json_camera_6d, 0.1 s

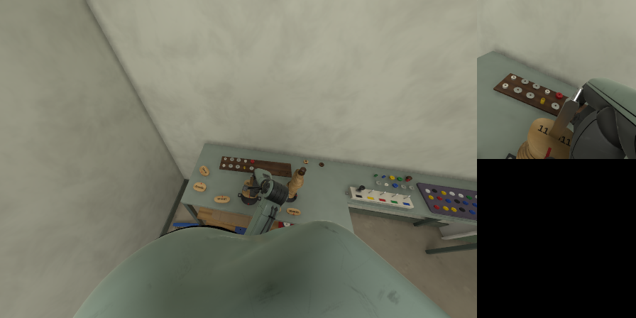R 70 134 807, -28 53 80, 18 -79 58, 32, tips 21 21 134, 21 90 135, 8 54 76, -13 52 68. Base. Head -40 54. Camera 886, 0 -59 -81
{"arm": {"position": [0.070, 0.134, 0.807], "rotation": [-0.944, -0.306, -0.127, 0.179, -0.793, 0.583], "gripper": 0.032, "thumb": [0.021, 0.021, 0.134], "index": [0.021, 0.090, 0.135], "middle": [0.008, 0.054, 0.076], "ring": [-0.013, 0.052, 0.068]}, "base": [0.000, 0.000, 0.000], "head": [-0.691, 0.936]}

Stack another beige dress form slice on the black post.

{"arm": {"position": [0.070, 0.133, 0.806], "rotation": [-0.943, -0.306, -0.127, 0.179, -0.793, 0.583], "gripper": 0.032, "thumb": [0.020, 0.021, 0.135], "index": [0.021, 0.091, 0.137], "middle": [0.008, 0.054, 0.076], "ring": [-0.013, 0.052, 0.068]}, "base": [0.000, 0.000, 0.000], "head": [-0.691, 0.936]}
